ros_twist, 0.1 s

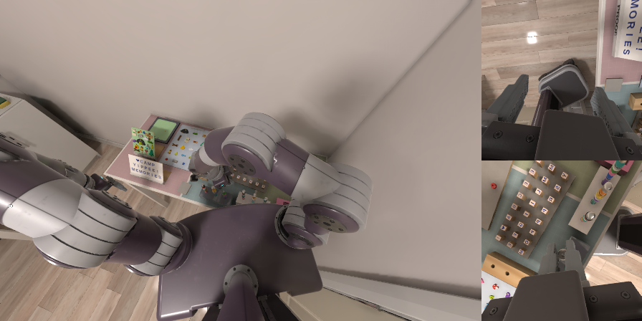R 288 -3 193, 9 -35 -93, -98 -19 -2, 14. L 263 446 235, 0 1 -100, 74 -68 0, 94. Base. Camera 6 -8 853, 49 -8 -87, -15 -99 0

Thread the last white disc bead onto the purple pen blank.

right_twist: {linear: {x: -0.067, y: 0.066, z: -0.024}, angular: {x: 0.03, y: -0.01, z: 0.00}}
right_gripper: {position: 0.000}
left_twist: {linear: {x: 0.000, y: 0.000, z: 0.000}, angular: {x: 0.00, y: 0.00, z: 0.00}}
left_gripper: {position: 0.094}
cmd_vel: {linear: {x: 0.000, y: 0.000}, angular: {z: 0.00}}
